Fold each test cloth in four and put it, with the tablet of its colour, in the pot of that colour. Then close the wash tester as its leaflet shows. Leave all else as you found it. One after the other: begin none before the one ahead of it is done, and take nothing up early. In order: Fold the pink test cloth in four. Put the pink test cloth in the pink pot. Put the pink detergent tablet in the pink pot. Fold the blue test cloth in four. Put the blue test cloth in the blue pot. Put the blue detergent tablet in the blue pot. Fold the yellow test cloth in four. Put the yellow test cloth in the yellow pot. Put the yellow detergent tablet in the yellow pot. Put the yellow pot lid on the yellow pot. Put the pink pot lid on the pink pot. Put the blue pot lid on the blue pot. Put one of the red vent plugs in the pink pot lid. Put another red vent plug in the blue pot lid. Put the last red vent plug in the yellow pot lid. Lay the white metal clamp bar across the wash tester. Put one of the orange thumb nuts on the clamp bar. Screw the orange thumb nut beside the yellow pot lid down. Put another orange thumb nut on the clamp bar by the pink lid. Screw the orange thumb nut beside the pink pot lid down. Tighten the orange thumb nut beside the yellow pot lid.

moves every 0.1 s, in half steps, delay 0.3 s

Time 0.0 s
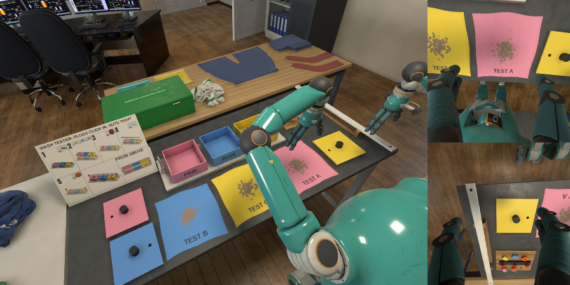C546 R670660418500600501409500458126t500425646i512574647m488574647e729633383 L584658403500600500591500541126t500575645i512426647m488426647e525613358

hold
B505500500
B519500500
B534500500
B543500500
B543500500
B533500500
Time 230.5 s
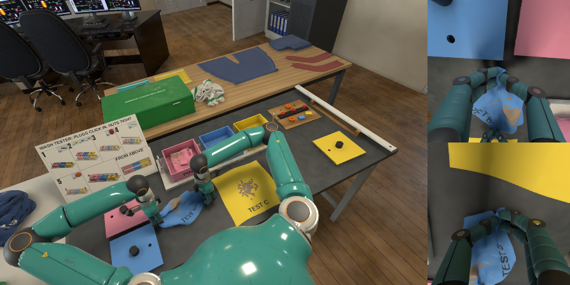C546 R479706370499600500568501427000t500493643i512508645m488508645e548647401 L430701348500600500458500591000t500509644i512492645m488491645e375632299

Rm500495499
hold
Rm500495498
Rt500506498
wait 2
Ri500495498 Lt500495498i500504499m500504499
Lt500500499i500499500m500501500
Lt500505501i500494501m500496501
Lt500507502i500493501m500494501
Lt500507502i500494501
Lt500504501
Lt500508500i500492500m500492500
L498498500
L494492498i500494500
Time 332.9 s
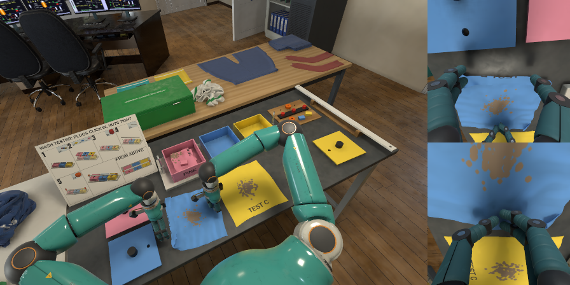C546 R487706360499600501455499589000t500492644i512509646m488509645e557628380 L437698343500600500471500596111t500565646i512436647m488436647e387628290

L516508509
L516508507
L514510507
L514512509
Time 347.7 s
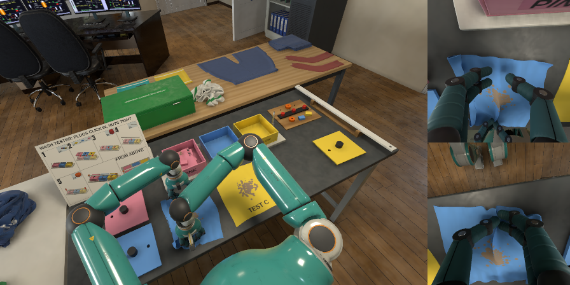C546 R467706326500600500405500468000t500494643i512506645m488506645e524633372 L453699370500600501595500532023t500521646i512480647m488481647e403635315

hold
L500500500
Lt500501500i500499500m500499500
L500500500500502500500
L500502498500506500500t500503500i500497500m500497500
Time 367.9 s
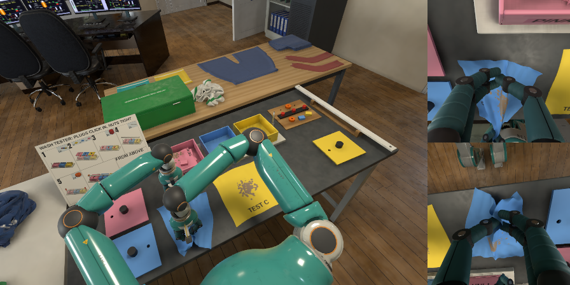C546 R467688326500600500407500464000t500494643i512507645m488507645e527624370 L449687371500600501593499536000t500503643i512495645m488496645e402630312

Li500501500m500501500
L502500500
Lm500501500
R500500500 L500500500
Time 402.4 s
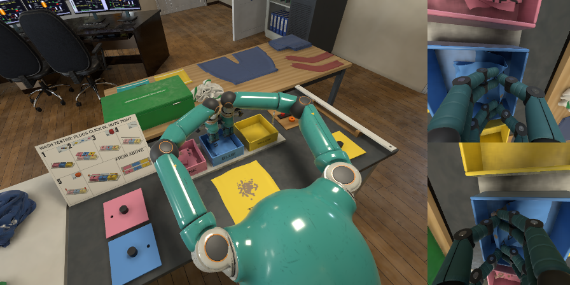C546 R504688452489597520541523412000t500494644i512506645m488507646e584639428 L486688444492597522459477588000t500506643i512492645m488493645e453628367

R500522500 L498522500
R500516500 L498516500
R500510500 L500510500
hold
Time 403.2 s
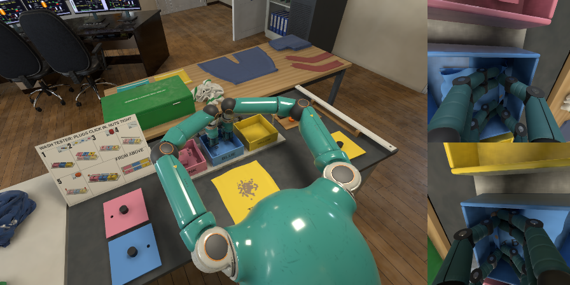C546 R503695453488597521541524412000t500494644i512506645m488507646e584643429 L486695445492597523459476588000t500506643i512492645m488493645e453631367

R502484498498500498500 L500482498498500500500
R502476496 L500474496
R502470496498502498500 L502470494496500498500
R504466496496502498500 L502468494
R502464494496500500500 L502466494496500500500
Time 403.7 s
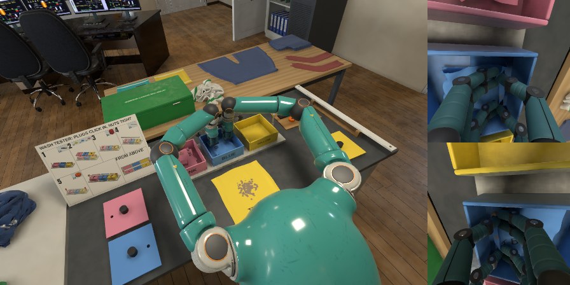C546 R504692452489597520541523412000t500494644i512506645m488507646e584641428 L486692444492597522459477588000t500506643i512492645m488493645e453629367

R502464492496500500500 L502464492496500500500
R504466492496500498500 L504466490496500498500
R504466490 L504466490
R504466490496500498500e498478494 L504464490496500498500
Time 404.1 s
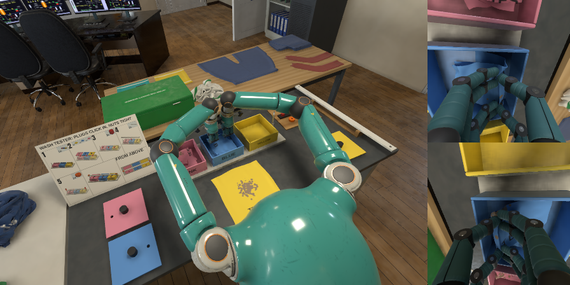C546 R504685451489598518541521411000t500494644i512506645m488507646e583638427 L486685443493598519459479589000t500506643i512492645m488493645e454626366

R506466490e498476494 L504464490
R504464490496500498500 L505466488496500500500
R507464488 L505464488496498500500
R507466486496500498500 L507466486496500498500
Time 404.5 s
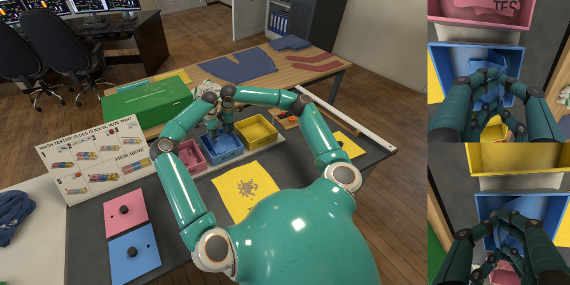C546 R505677449491598515541518411000t500494644i512506645m488507646e583634426 L487678440494598517458482589000t500506643i512492645m488493645e455623365

R507468484 L507468486496500498500
R507468484496500498500 L507468484
R507470484 L509470482496500498500
R509474482496500498500 L509474482496500498500
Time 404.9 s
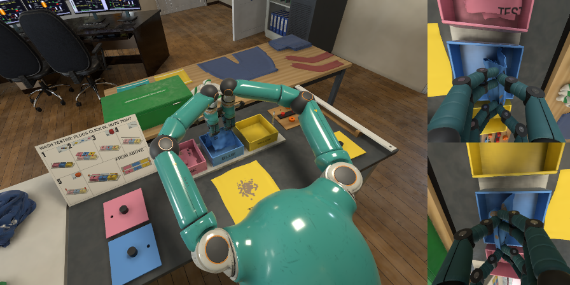C546 R507670446492599513541515410000t500494644i512506645m488507646e583630425 L489670438495599514458485590000t500506643i512492645m488493645e456620364

R509476480496500498500 L509478480496500498500
R509478476496500498500 L511478477496500498500
R511478475496500498500 L511478475494500498500
R513480473494500498500 L513480473494500498500
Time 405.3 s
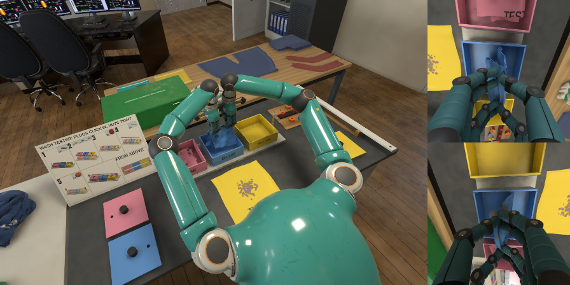C546 R509664442493599510542512410000t500494644i512506645m488507646e583628424 L491664434497599512458488590000t500506643i512492645m488493645e456617363

R513482471494500498500e508488496 L513482471494500498500
R514486469494500498500e512484495 L514486469
R516490469e512492499 L516490469496500498500
R516496469496500498500e512498501 L516496469494500498500
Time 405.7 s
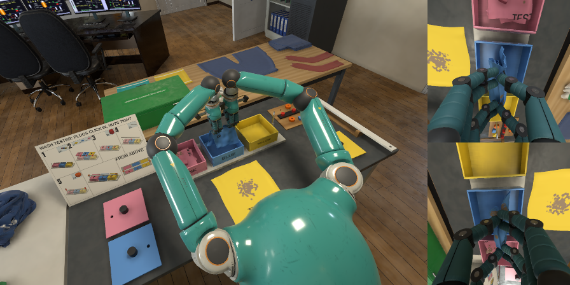C546 R511659436495600507542508410000t500494644i512506645m488507646e585625424 L493660428498600508458492590000t500506643i512492645m488493645e455614361

R516500469494500498500e512498501 L516500469e493488488
R516502467 L516502467496500498500
R516504465496500498500 L516504465496500498500
R516508465496500498500 L516508465496500498500
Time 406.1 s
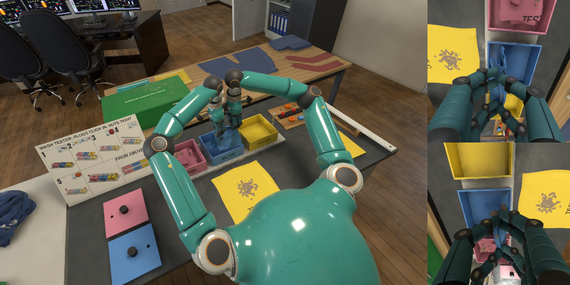C546 R514658429496600504542505409000t500494644i512506645m488507646e588624423 L497658421499600505457495590000t500506643i512492645m488493645e453612358

R516508469496500498500 L516508469496500498500
R513510473496500498500 L513510473496500498500
R509512476496500500500 L511512477496500498500
R507516480 L509516480
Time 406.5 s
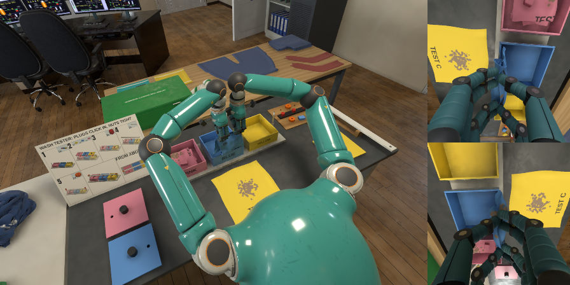C546 R518659422498600502542502409000t500494644i512506645m488507646e591624424 L500659413501600503457498590000t500506643i512492645m488493645e451611356

R509522484 L507522484
R509530486 L507530486
R507534486e510506502 L507534486
R504534490 L504534490
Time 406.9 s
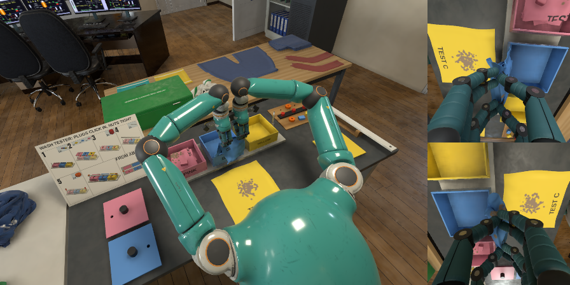C546 R520662417498600500542501409000t500494644i512506645m488507646e593626425 L503662408502600501457500590000t500506643i512492645m488493645e449612355

R502530492 L502532494
R502524496 L500524496
R500514500 L500514498
R500506500 L500506500
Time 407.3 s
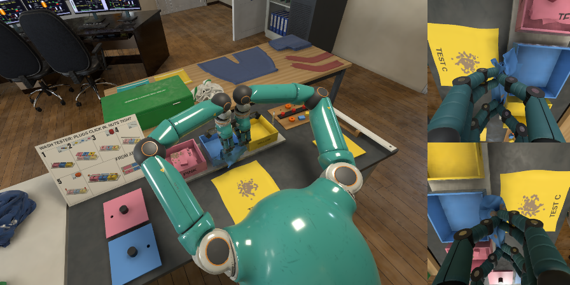C546 R521669414498600500542501409000t500494644i512506645m488507646e595628426 L504669406502600501457500590000t500506643i512492645m488493645e447615356

hold
hold
hold
hold
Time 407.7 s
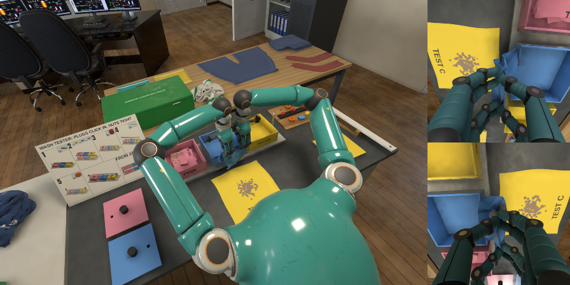C546 R522672414498600500542500409000t500494644i512506645m488507646e595629426 L504672406502600501457500590000t500506643i512492645m488493645e447615356

hold
hold
hold
hold
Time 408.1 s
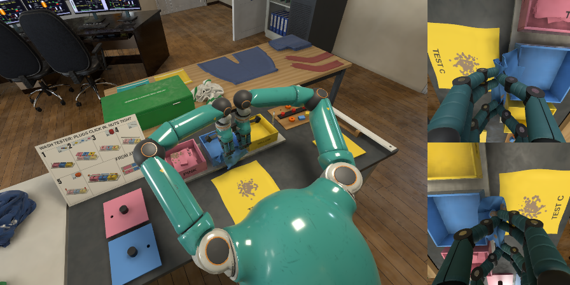C546 R522672414498600500542500409000t500494644i512506645m488507646e595629426 L504672406502600501457500590000t500506643i512492645m488493645e447615356

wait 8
R502498496 L502498496
R504494492 L504494492
R507490484 L509488484
R509486476 L511486477
R513488471 L513488471
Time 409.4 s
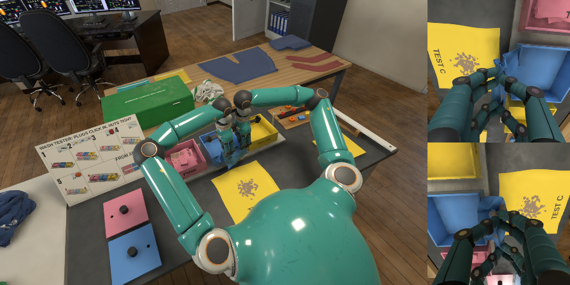C546 R522671413498600500542500409000t500494644i512506645m488507646e595629426 L504672405502600501457500590000t500506643i512492645m488493645e447615355

R516492469 L516492469e501484488
R516496467 L516498467
R516502467 L516502467
R513508471 L513508471
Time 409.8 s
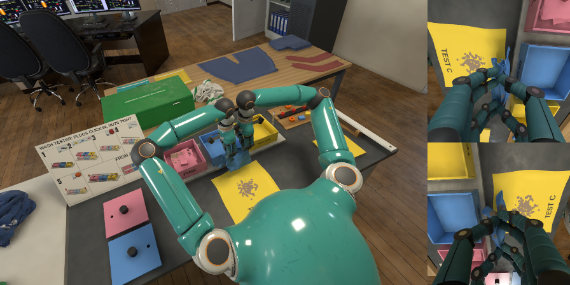C546 R525669407498600500542501409000t500494644i512506645m488507646e597627425 L507669399502600501457500590000t500506643i512492645m488493645e447612353

R511510475 L511510475
R509508480e506496498 L509508482
R505506488e502496498 L505506488
Re500500500 L502504494
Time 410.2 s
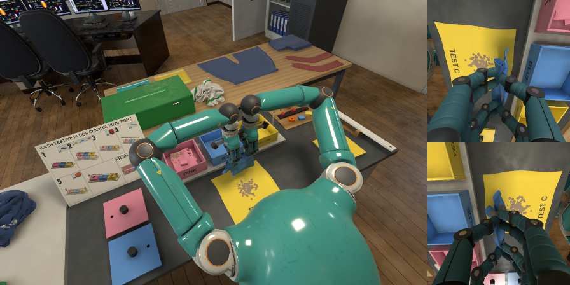C546 R528670401498600500542501409000t500494644i512506645m488507646e598627425 L510671392502600501457500590000t500506643i512492645m488493645e446611352

hold
R500500500
hold
hold
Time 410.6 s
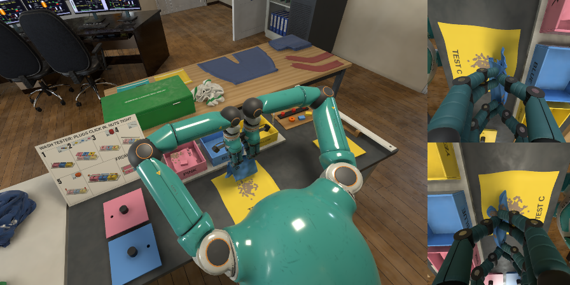C546 R528671399498600500542501409000t500494644i512506645m488507646e599627425 L511671391502600501457500590000t500506643i512492645m488493645e446611352

hold
hold
R498500504 L500500504
R498500508 L498500508
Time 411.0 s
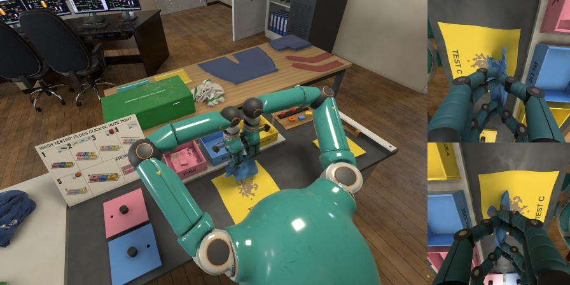C546 R528671399498600500542501409000t500494644i512506645m488507646e599627425 L511672391502600501457500590000t500506643i512492645m488493645e446611352

R493502514 L493500514
R491502522 L489502520502500502500
R489502525 L487502525
R487502527502500500500 L487502529
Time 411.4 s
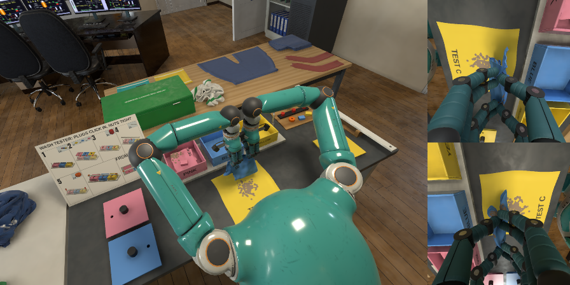C546 R528671401498600500542501409000t500494644i512506645m488507646e598627425 L510671393502600501457500590000t500506643i512492645m488493645e446611352

R487502529 L487502529502500500500
R487502529e498498500 L487502527
R487502527502500500500 L487502527
R487502527 L487502527502500500500
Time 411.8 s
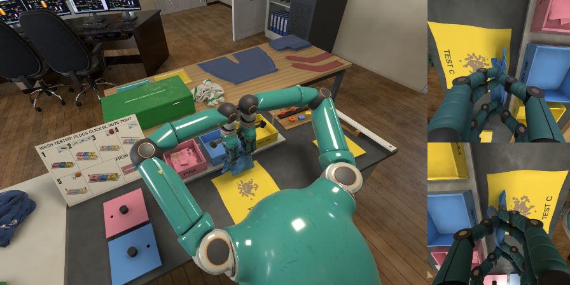C546 R525671407498600500542501409000t500494644i512506645m488507646e597628426 L507672399501600502457499590000t500506643i512492645m488493645e446613354

R489504527502500502500 L487504527
R489504527 L487504527502500502500
R487504527502500500500 L489504527
R487506527502500500500 L489504527502500502500
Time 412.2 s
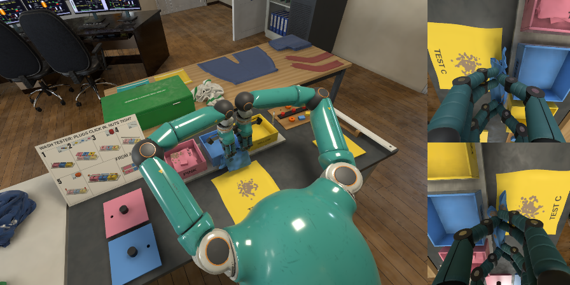C546 R522672413498600501542502409000t500494644i512506645m488507646e596629426 L504672405501600503457498590000t500506643i512492645m488493645e446615355

R489506525504500502500 L487506525504500500500
R489508525 L487508523504500502500
R489512525504500502500 L487510525504500502500
R489514523506500502500 L489514525504500502500e504502504
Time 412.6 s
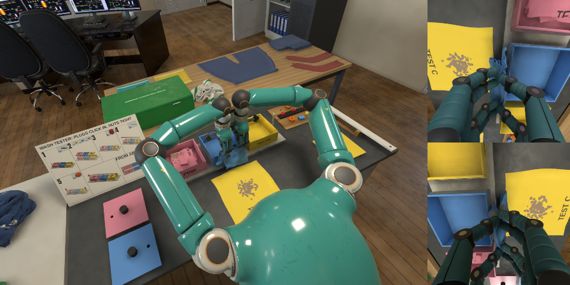C546 R519673419497600503542504409000t500494644i512506645m488507646e594630426 L502673411500600504458496590000t500506643i512492645m488493645e447616357

R489516523506500502500 L489518523506500502500
R489518523506500502500 L491518524506500502500
R489520523 L489518523504500502500
R489520523504500502500 L489518523506500502500
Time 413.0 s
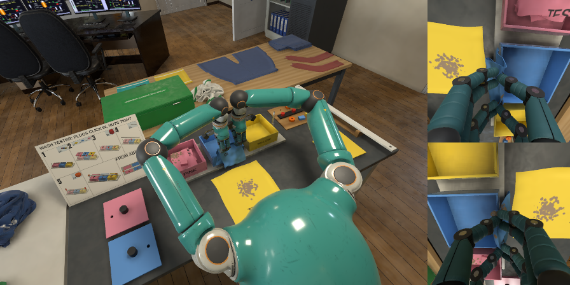C546 R517676424495600506542507410000t500494644i512506645m488507646e593632427 L499676416498600508458492590000t500506643i512492645m488493645e448617358

R491518524506500502500 L489520523506500502500
R491518524506500502500 L489518522504500502500
R489520522506500502500 L491518522504500502500
R489520522506500502500e500502500 L491520522506500502500
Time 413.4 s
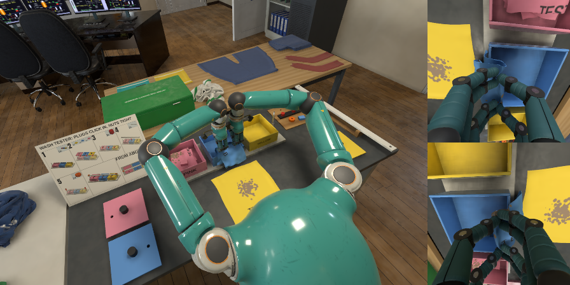C546 R514680430494599509542511410000t500494644i512506645m488507646e592634427 L496681421497599511458489590000t500506643i512492645m488493645e448620360

R489518522504500502500 L489520522506500502500
R491516524504500502500 L489516522506500502500
R491518524506500502500 L489514523506500502500
R489516523506500502500 L489516525504500502500
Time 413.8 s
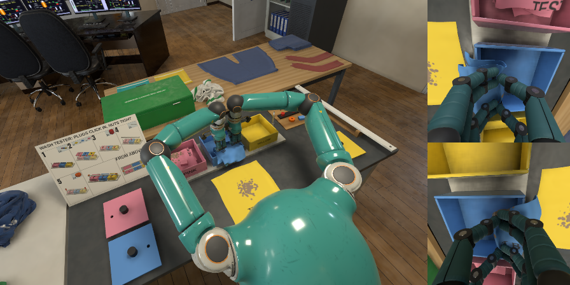C546 R512684435492599513542515410000t500494644i512506645m488507646e591636428 L494685426495599514458485589000t500506643i512492645m488493645e449622361

R489514525504500502500 L487516525504500502500
R489514525504500502500 L489514525504500502500
R489514525504500502500 L489512525504500502500
R489512525504500502500 L487512525506500502500
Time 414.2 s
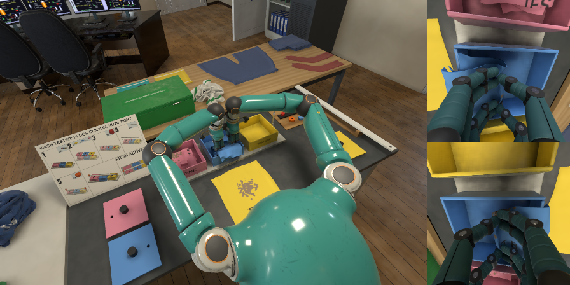C546 R509688440491598516542518411000t500494644i512506645m488507646e589638428 L492688432493598518458481589000t500506643i512492645m488493645e449625363

R489510525504500502500 L487512525
R487510525504500502500 L487510525504500500500
R487510527504500502500 L489510525
R489510527 L489508525502500502500
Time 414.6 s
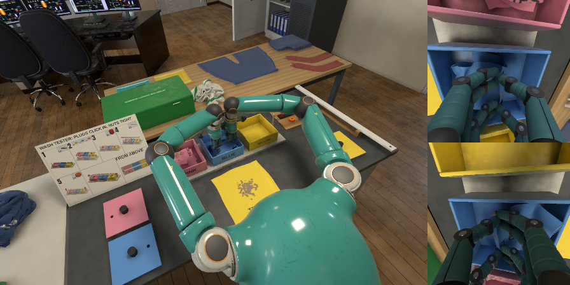C546 R507690446490598518541521411000t500494644i512506645m488507646e587640428 L489691437492598521459478588000t500506643i512492645m488493645e451627365

R491508524502500500500 L489508525
R491506520 L489506522502500500500
R493504516502500502500 L491504514
R496504510 L496502508
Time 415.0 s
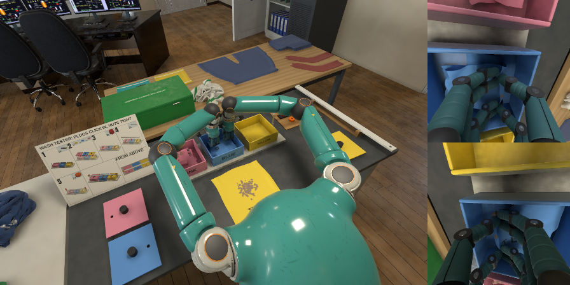C546 R504692451489597520541523412000t500494644i512506645m488507646e585642428 L486693443491597522459477588000t500506643i512492645m488493645e453630367

hold
hold
L500500500
hold
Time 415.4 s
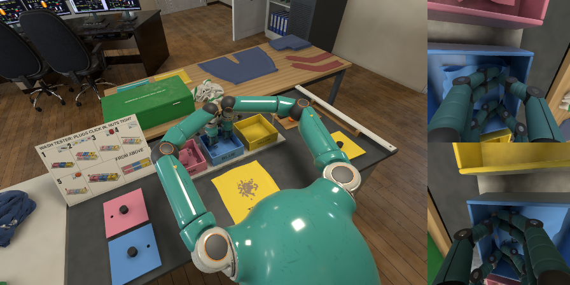C546 R503693454488597521541524412000t500494644i512506645m488507646e584643428 L485693445492597523459476588000t500506643i512492645m488493645e453631368

R500498500
R500496500 L500496500
R500492500 L500492500
R500484500498500498500 L500484500498500500500
R500478498 L500478498
R502474498498500498500 L502474496498500498500
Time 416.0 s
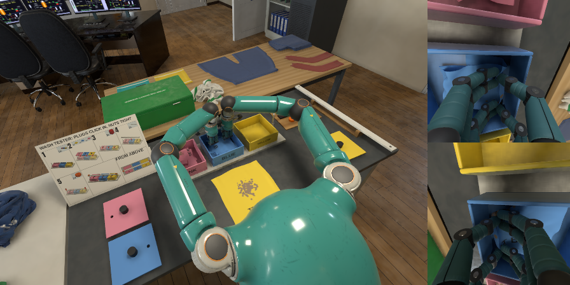C546 R503692454488597521541524412000t500494644i512506645m488507646e584642428 L485692445492597523459476588000t500506643i512492645m488493645e453631368

R502470496496500498500e494482496 L502472496496500498500
R502470494e498476494 L502470496
R502472494496500498500e498482496 L502470494496500500500e508484496
R504472494 L502472492494500498500e508484496
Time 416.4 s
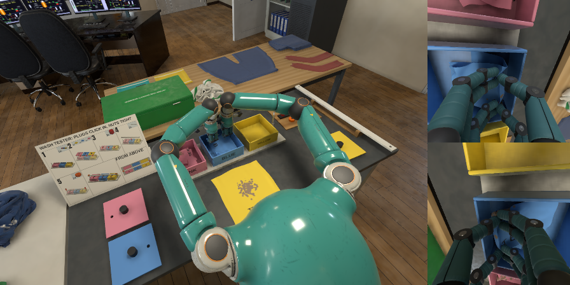C546 R503686453489598519541521411000t500494644i512506645m488507646e582639428 L486687445493598520458478588000t500506643i512492645m488493645e454629367

R502468492496500498500 L504468492496500498500
R504472490494500498500 L505472488496500498500
R505468488 L505468488496500498500
R507470486496500498500 L507470486494500498500
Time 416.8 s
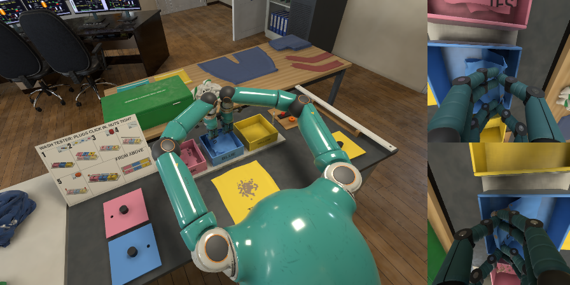C546 R504680451491598516542519411000t500494644i512506645m488507646e582636427 L486681443494598517458482589000t500506643i512492645m488493645e456625367

R509472484494500498500 L509472484494500498500
R509476482494500498500 L509478482494500498500
R509482480496500498500 L507484480
R509490480496500498500 L509488480496500498500
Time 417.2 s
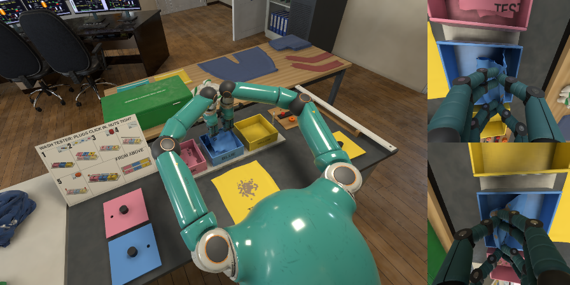C546 R506674448492599513542515410000t500494644i512506645m488507646e582633426 L488674440496599514458485590000t500506643i512492645m488493645e456622366

R511494478494500498500 L509492478494500498500
R511496475494500498500 L511496475494500498500
R511498475494500496500 L513498473494500498500
R513498473494500496500e510492498 L513498473494500498500
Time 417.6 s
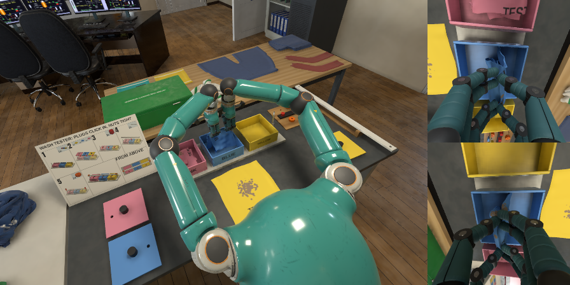C546 R508671444493599509542511410000t500494644i512506645m488507646e583632426 L490671435497599510458489590000t500506643i512492645m488493645e455621364

R513498471494500498500 L513498471494500498500
R513498471494500498500 L513498471494500498500
R513498471494500498500 L513498471494500498500
R513500473494500498500 L513502473494500498500
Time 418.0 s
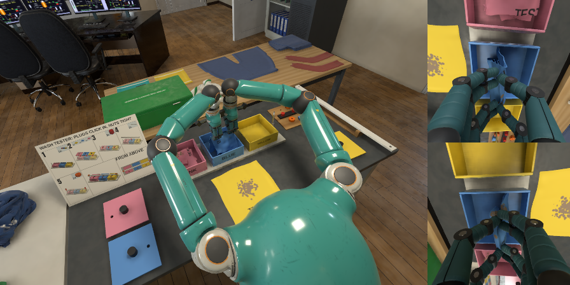C546 R511670437496600505542506410000t500494644i512506645m488507646e585631426 L493671429499600506458494590000t500506643i512492645m488493645e454620363

R513502473 L513504475494500498500
R511506477496500498500 L511504477496500498500
R509506480494500498500 L509506480496500498500
R507506486 L507506486
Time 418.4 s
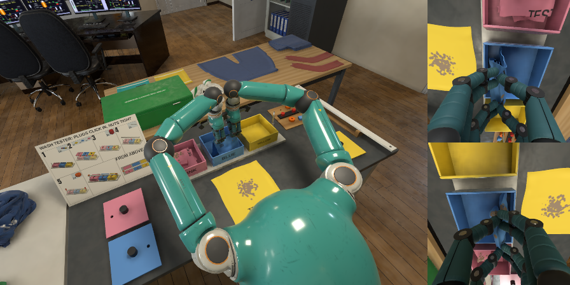C546 R514670431497600502542503409000t500494644i512506645m488507646e588631426 L496671423500600502458498591000t500506643i512492645m488493645e452619361

R504504492 L504504492498500498500
hold
L500500498
hold
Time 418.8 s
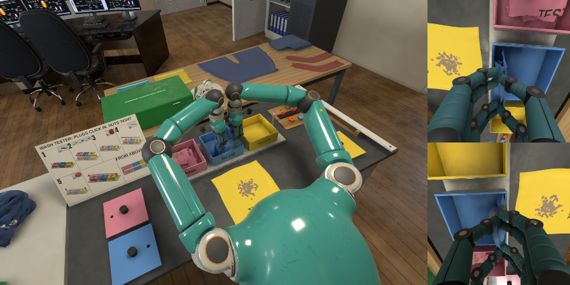C546 R515672428498600499542500409000t500494644i512506645m488507646e589632426 L497672420501600501458500591000t500506643i512492645m488493645e451619361

hold
R500502500 L500504500
R500506498 L500506500502500500500
R500514498502500500500 L498512500502500502500
R500518500504500502500 L498518500504500502500
R500520502504500502500 L500522500504500502500
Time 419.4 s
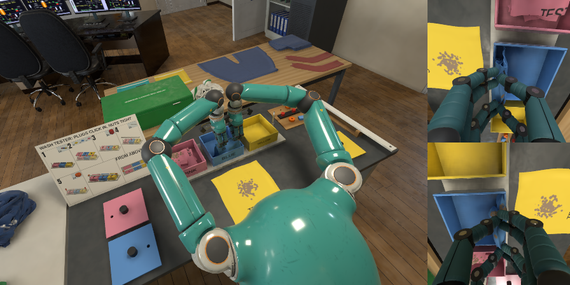C546 R515672428498600499542500409000t500494644i512506645m488507646e589632426 L497673419502600501458500591000t500506643i512492645m488493645e450619360

R498520504504500502500e508500500 L500520502506500502500
R498520508506500502500e508500500 L498518508506500502500
R495518512506500502500 L493518512506500502500
R493518516506500502500 L493518516506500502500
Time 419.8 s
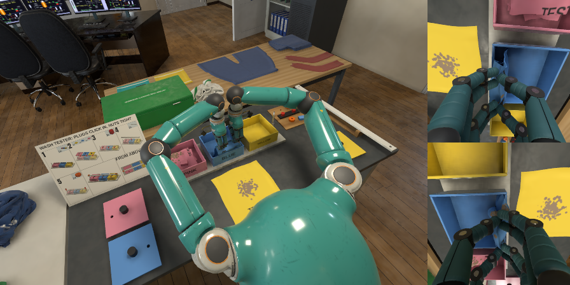C546 R515676428497600502542503410000t500494644i512506645m488507646e590633427 L497677420500600503458497591000t500506643i512492645m488493645e449620360

R491518518506500502500 L491518518506500502500
R493518516506500502500 L491518516506500502500
R493516516506500504500 L493516516506500504500
R493516516506500504500 L493514516506500504500
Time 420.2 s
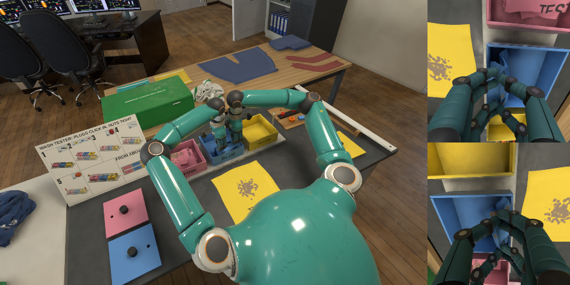C546 R514680431495600506542508410000t500494644i512506645m488507646e590635427 L496680423498600508458492590000t500506643i512492645m488493645e449622361

R493516518508502502500 L493514518506500502500
R491516516506500502500 L491516516506500502500
R491514516506500502500 L491516516508500502500e502500502
R493514516506500502500 L493516516506500502500
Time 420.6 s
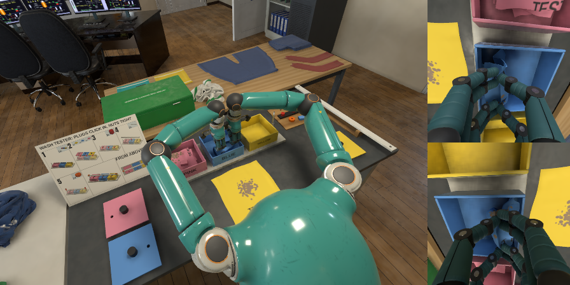C546 R512684435493599511542513410000t500494644i512506645m488507646e590636428 L494684426496599512458487590000t500506643i512492645m488493645e449623362

R493514518506500504500 L493514518506500502500
R491516518506500504500 L491516518506500502500
R493516518506500502500 L491514518506500502500
R493516516506500502500 L491514518506500504500
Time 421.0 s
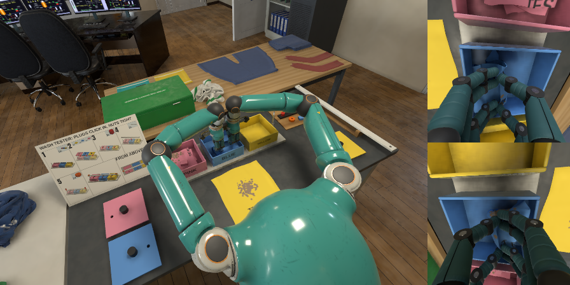C546 R510687438491598515542517411000t500494644i512506645m488507646e590638428 L493687430494598517458483589000t500506643i512492645m488493645e449624363

R491514516508500502500 L493514518508500504500
R491514518508500502500 L493514516508500502500
R491514518506500504500 L491514516506500502500
R493514518506500504500 L491514518506500502500
